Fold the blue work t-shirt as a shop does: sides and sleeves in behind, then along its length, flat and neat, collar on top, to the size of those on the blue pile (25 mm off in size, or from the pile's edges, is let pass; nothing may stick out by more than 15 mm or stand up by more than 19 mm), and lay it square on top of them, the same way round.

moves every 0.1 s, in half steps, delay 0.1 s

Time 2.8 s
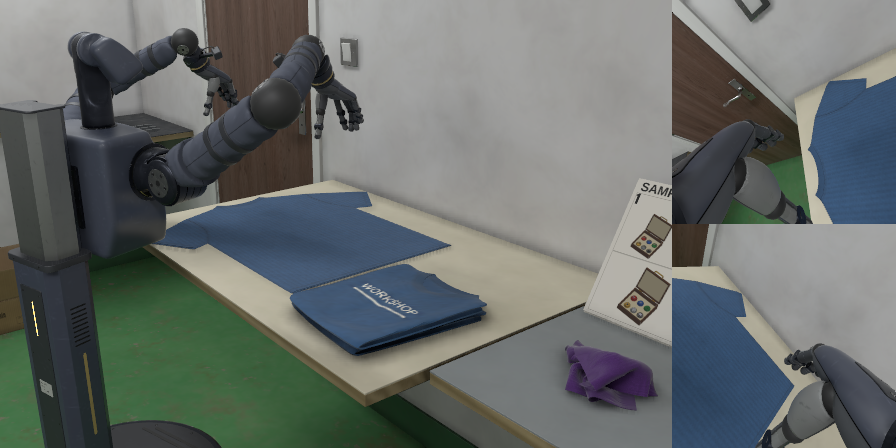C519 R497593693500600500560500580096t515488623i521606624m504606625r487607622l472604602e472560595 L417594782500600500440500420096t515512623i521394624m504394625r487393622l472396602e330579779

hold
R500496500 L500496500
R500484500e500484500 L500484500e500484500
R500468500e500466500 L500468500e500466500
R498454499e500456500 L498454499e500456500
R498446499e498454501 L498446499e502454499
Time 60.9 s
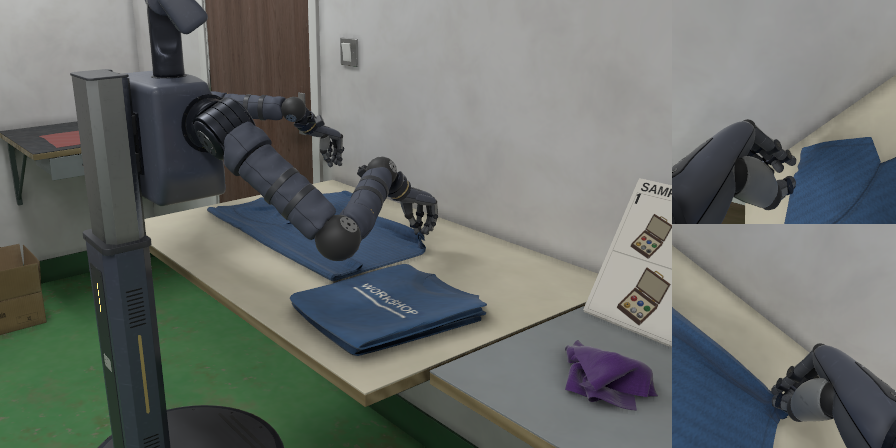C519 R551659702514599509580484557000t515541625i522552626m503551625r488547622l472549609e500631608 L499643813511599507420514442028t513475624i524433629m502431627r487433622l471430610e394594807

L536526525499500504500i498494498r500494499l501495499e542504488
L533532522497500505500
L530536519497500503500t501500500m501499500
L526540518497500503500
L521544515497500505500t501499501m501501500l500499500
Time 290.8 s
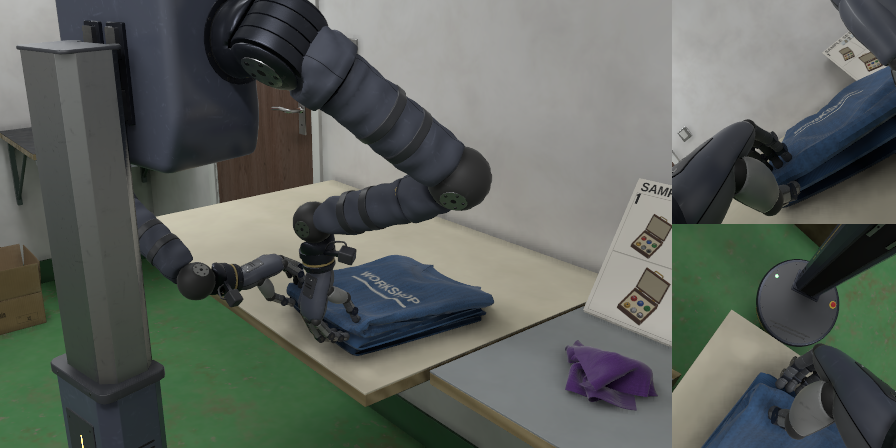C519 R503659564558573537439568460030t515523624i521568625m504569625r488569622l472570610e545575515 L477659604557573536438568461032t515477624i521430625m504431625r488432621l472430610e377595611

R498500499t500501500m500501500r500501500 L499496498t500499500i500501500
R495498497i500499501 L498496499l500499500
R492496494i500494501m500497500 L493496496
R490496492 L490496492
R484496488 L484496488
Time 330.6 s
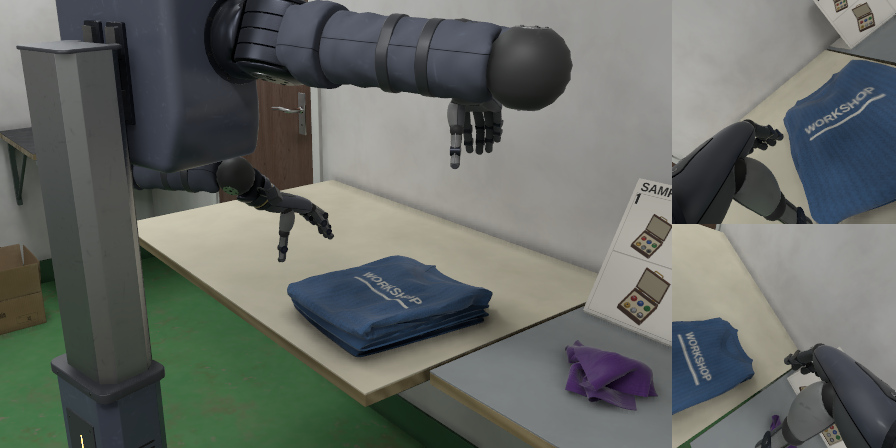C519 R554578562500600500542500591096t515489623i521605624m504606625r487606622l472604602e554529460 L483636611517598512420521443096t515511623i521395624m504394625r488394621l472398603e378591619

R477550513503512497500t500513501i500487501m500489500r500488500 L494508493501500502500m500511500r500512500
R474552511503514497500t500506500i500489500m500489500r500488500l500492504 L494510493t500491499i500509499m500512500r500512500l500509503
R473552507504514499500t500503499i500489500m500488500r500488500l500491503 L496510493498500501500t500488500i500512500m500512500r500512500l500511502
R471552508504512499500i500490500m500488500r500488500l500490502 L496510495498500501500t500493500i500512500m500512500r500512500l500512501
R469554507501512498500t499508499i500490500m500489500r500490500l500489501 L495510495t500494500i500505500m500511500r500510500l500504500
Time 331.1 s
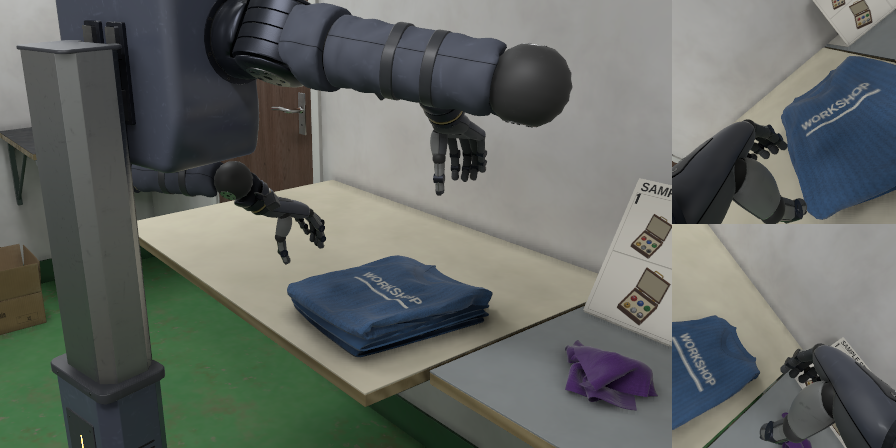C519 R547592565502600503552496585066t515505625i521585626m504587626r487586622l473588609e556536465 L481638609516598511420520443060t515490624i521417625m504414626r488414622l473415610e377592617

R469556507501512498500t500510500i500495500m500495500r500495500 L494510493499500502500t500497500i500503500m500505500r500505500l500503500
R469556507503512497500t500506500i500500499m500499500r500497500 L495510495t500497500m500504500r500503500
R466556505503512497500t500504500i500496500m500497500 L496512495t500501500i500501500m500501500l500502500
R463558502503512497500i500498500m500498500 L496512495t500495500i500503500m500503500
R459560501503512497500t500503499r500499500e494550531 L496512495499500502500t500498500i500501500m500501500
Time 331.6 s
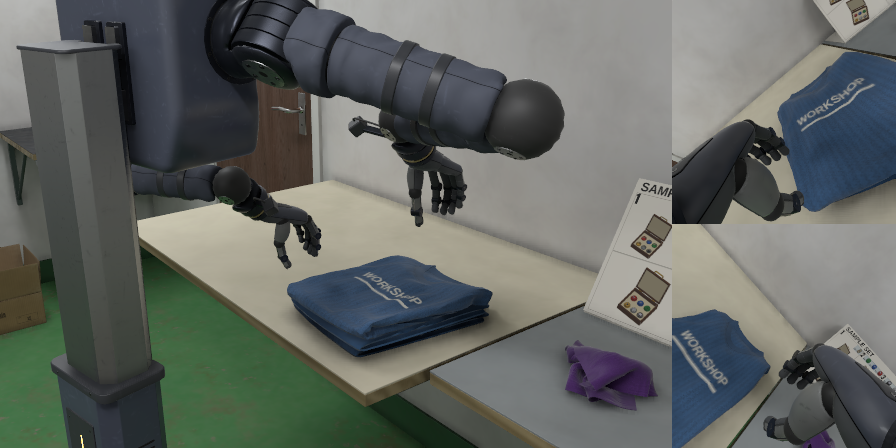C519 R538608567505600506562493578050t515513625i521578625m504579626r487579622l472580610e556549473 L480642608515598511420518443049t515486624i521422625m504422626r488421622l472420610e376592616

R454562500503512497500t501511499i500495499m500497499 L497512497t500495500i500503500m500502500
R450564499505512495500t500502500i500501500m500500499 L497512497t499500500i500499500m500499500
R448566498505512495500 L497512497
R447564496503512497500m500501500 L497512497498500501500t500501500m500499500
R448562493503512497500 L497512497
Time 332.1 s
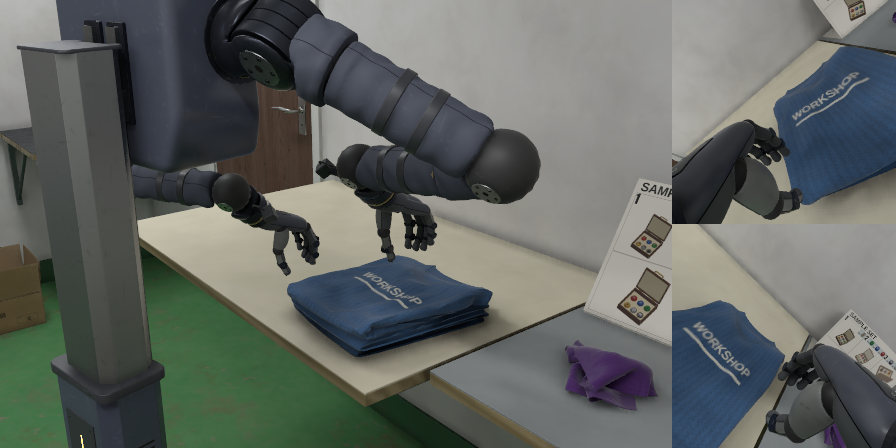C519 R525626567509599509570487570044t515518624i521577625m504577625r487578622l472580610e550567481 L479645607514599510420517443045t515483624i521423625m504422626r488422622l472420609e376593615

R452560492503512495500e467556524 L497514497
R459558493503510495500 L497514497501500502500
R465552495503510497500 L498516499
R473548493502508499500 L498516499
R477544492500504500500 L497516497
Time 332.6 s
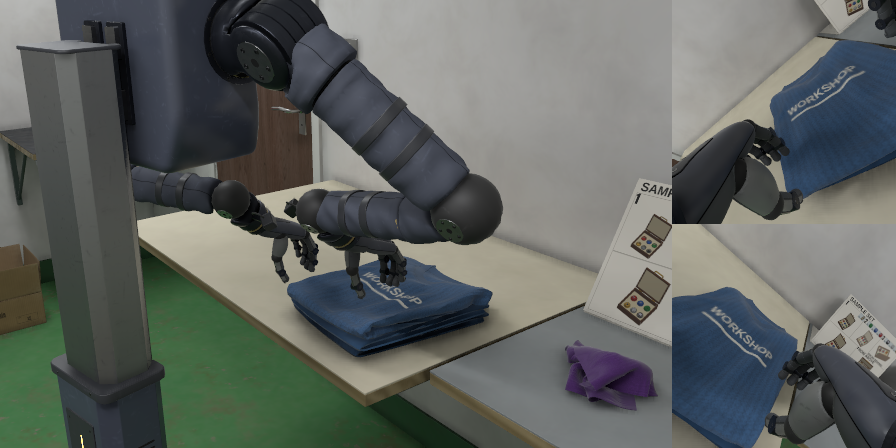C519 R514641565513599511577483562046t515517624i521577625m504577625r487578622l472580610e540580485 L478649606512599509420516443046t515483624i521423625m504422626r488422622l472420609e376593614

R479542493500504500500 L497518497
R479540493e482518511 L498518499
R484536494499504502500 L498518499
R486532495 L500518500
R491528496498504501500 L499516498
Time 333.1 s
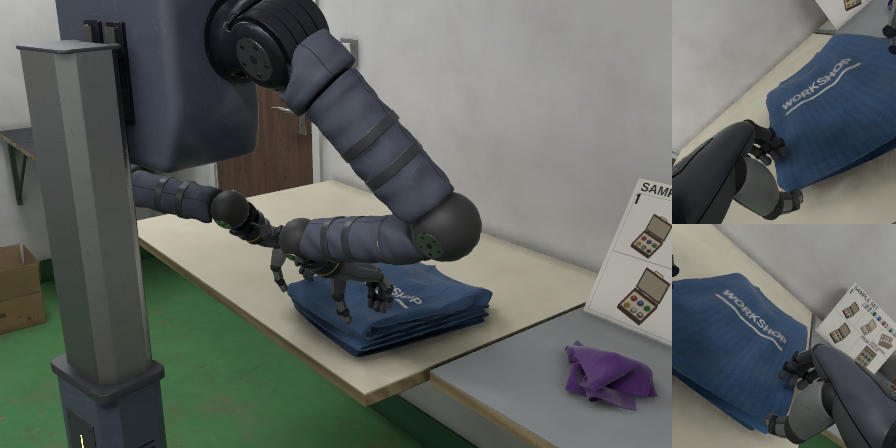C519 R509652563513599510579484559046t515517624i521577625m504577625r487578622l472580610e535585487 L477654605512599509420516443046t515483624i521423625m504422626r488422622l472420609e376594612

R493524498 L499514498e502502501
R498518499 L500512500e503500503
R500516500 L500512500e502500499
R500514500 L500512500
R500512500 L500510500
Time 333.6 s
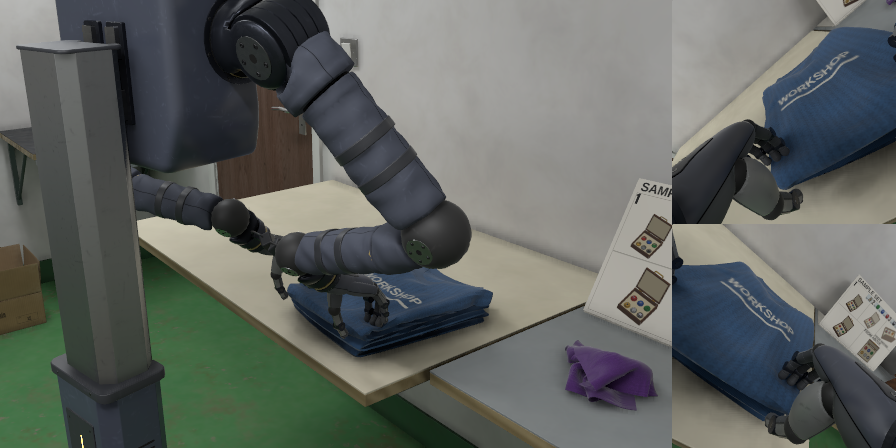C519 R507658563513599509580484558046t515517624i521578625m504577625r487578622l472580610e533587488 L477658605512599509420516443046t515483624i521423625m504422626r488422622l472420609e377595612

R500508500m500500501 L500510500
R500506500 L500510500
Ri500499500
hold
Lm500501500
Ri499499500
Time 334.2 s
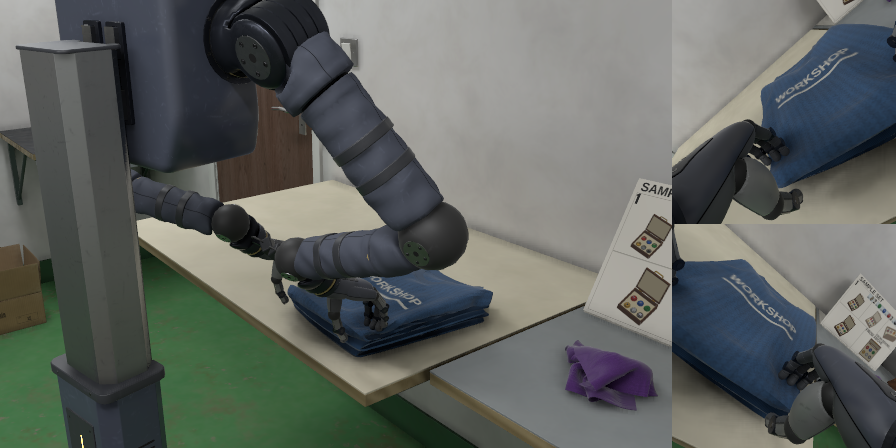C519 R507660563513599509580484558046t515517624i521577625m504577625r487578622l472580610e532588488 L478660605513599510420516443046t515483624i521423625m504423625r488422622l472420609e377595611

hold
Rt500505500i500495500m500495500r500495500l500496500 L500502500498500501500t500495500i500505500m500505500r499505500l500504500
R504502501499502502500 L502504501
R507504502t500505500i500495500m500495500r500495500 L503504503i500505500m500505500r500505500l500504500
R506504500500500500500t500504500i500494500m500494500r500495500l500496500 L503504503500500500500t500496500i500505500m500505500r500505500l500504500
R504502501501500498500t500504500i500494500m500495500r500495500l500496500 L502504501501500498500t500496500i500505500m500505500r500505500l500504500
R504504501503500497500t500504500i500494500m500495500r500495500 L502504501501500498500t500496500i500505500m500505500r500505500l500504500
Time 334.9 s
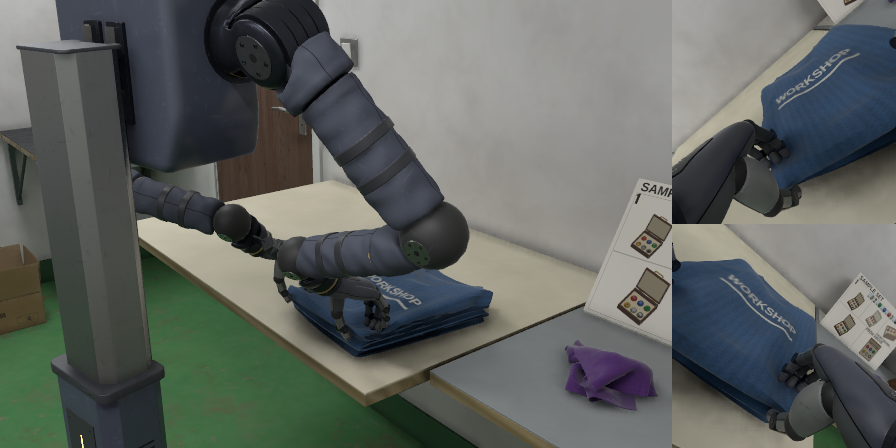C519 R508659564514599510580483557034t515522624i521572626m504572625r487571622l472575610e533587488 L479660606514599510420517442035t515478624i521429625m504428625r487428622l472426609e377595611

R504504501503500497500t500504500i500494500m500495500r500495500l500495500 L503504503501500498500t500496500i500505500m500505500r500505500l500505500
R504504501503500495500t500504500i500493500m500495500r500495500 L503504503503500495500t500495500i500505500m500505500r500505500l500505500
R504504501503500495500t500505500i500493500m500495500r500495500l500495500 L502504501505500495500t500495500i500505500m500504500r500505500l500505500
R506504500505500495500t500506500i500492500m500495500r500494500l500495500 L502504501505500495500t500495500i500506500m500504501r500505500l500506500
R506504500506500492500t500507499i500491499m500494499r500494500l500494500 L503504503504498493500t500495500i500506500m500505501r500505500l500506500
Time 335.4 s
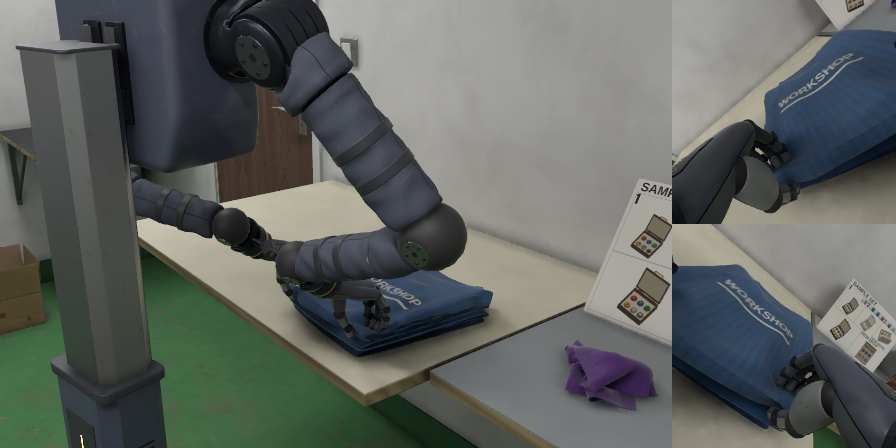C519 R509659564518597513579478557026t515524625i521565626m504566626r487564622l472568610e532588488 L480659607519597513421523443024t515473625i521435626m504434625r487436622l472433610e377596609

R507506502506500490500t500509499i500491499m500494500r500494500l500494500 L503504503506500490500t500494499i500507499m500505500r500505500l500506500
R507506502507500488500t500510499i500491499m500494500r500494500l501494500 L503506503508500490500t500493499i500507499m500506499r500505500l500506500
R507504502509502487500i500492499m500494500r500494500l501494500 L503506503508500490500t500493499i500507499m500506499r500505500l501506500
R507504502508502490500t500511499i500491499m500493499r500494500l500494500 L503504503506500492500m500506500r500505500l501506500
R502504501504500493500t500508499i499492498m500493499r500494499l500494500 L501506502505500495500t501494500i500506500m500505500r500506500l500506500
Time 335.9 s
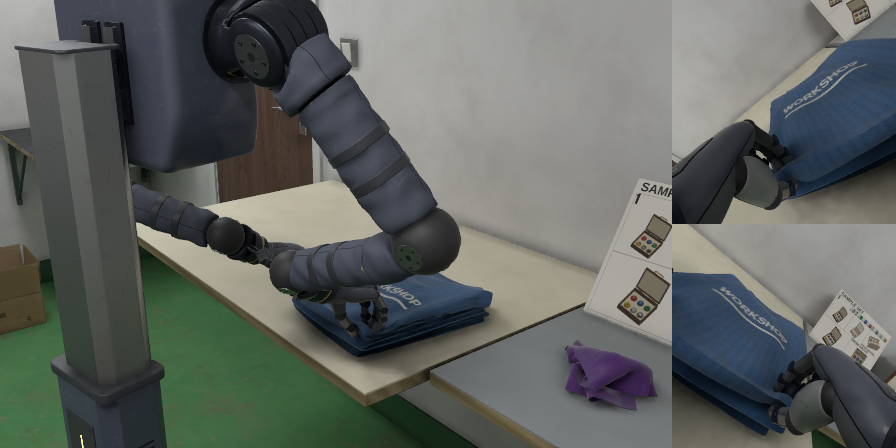C519 R511659565527594520577466554013t515529625i522556626m504560626r487555622l473559610e529590488 L481659608528594519424534445013t514468625i521442626m504440625r487443622l472442610e375596606

Rt500503499i499492498m500493499r500493499l500494500 L501506502t501500500i500506500m500506500r500506500l500506500
Ri499496499m500493499l500494500 Li500507499m500507499r500506500l500506500
Rm500493499l500494499 L501504502i500509498m501508499r500506499
Rm500492499 Li500506499m501508499
Rt501510498i500494498m500496498 Li500503499m501508499
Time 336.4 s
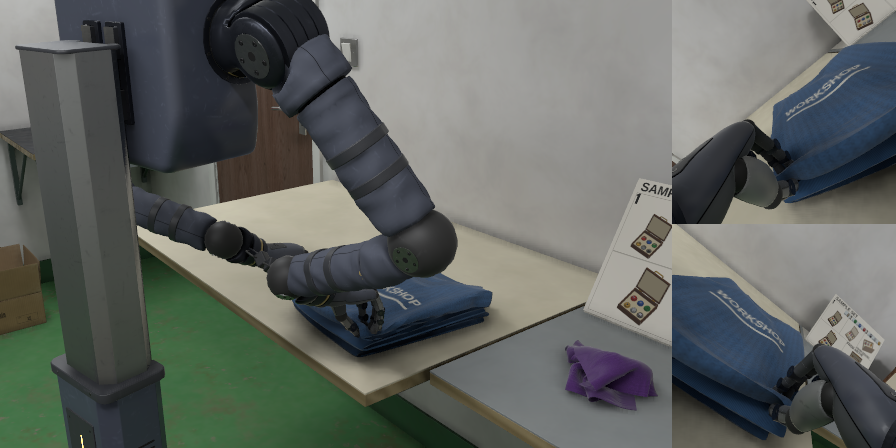C519 R511659565529593522576464554009t515529625i521552626m504554627r487548622l472550609e529590488 L481659608530593521424537446010t515471625i521447626m504445627r487451622l472450610e375596606

R501506498t502518496i499491497m501495497 Lt501491498i499505498m500504498
R501506498t502524493i499487495m501493495 Lt501483496i499509497m500505497
Rt502524493 Lt502476493i499512496m500507496
Rt502523492i499487494 Lt502476492i499513495m501508496
Rm500492496 Lt502477492i498513495m501509496
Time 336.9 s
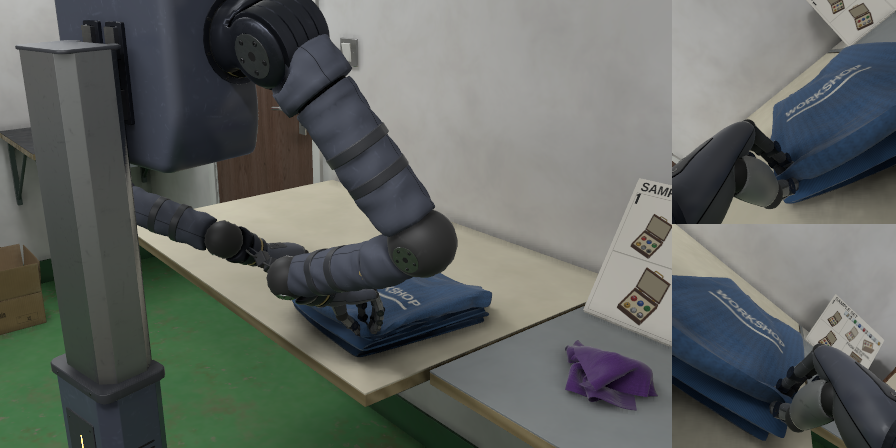C519 R511659565530593522576463554005t515532625i522550626m504554626r487548622l472549609e529590488 L481659608530593521424537446006t515468625i522448626m504446627r487452622l472451610e375596606

Ri497487494 Lt502477492i498513495
hold
R502504499 L498506501
R506498498 L498500501
R508490500499498502500 L498492501499498502500t502476492
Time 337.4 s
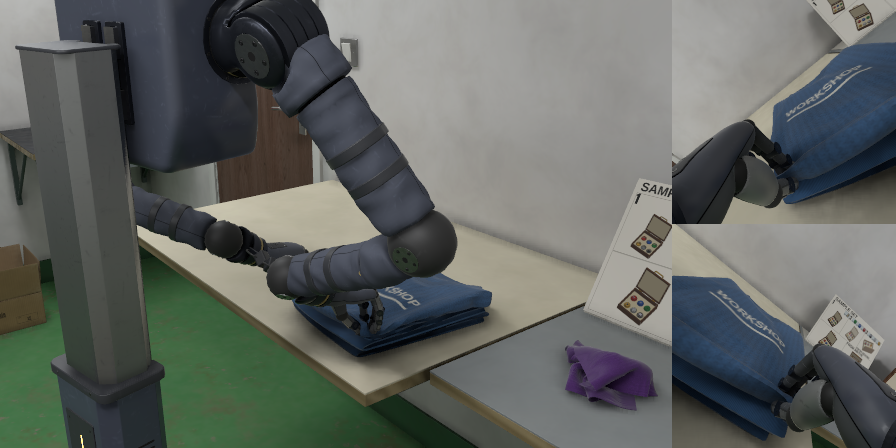C519 R511658565529593522576464554004t513533625i518551625m503554626r487548622l472549609e529590488 L481659608530593521425537446005t515468625i522449626m504447626r487452622l472451610e374596606

R509482502497498503500 L499484502499498504500m500508496
R507476502497498503500 L501476504497498505500i498513495
R507472504497500503500 L505470505
R510468506497500503500 L506468507497500503500t502476492m501508496
R512464507497500503500 L508464508497500505500
